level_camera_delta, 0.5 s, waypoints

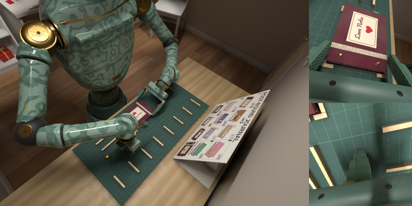R -49 752 297, 2 100 2, 76 -1 -65, 0. L 20 740 521, -57 58 -59, -75 -7 66, 110. Base. Camera 780, 7 80 59, 100 -9 0

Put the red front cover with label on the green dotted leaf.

R500468500500500500528 L519495521500500500500 B500500500
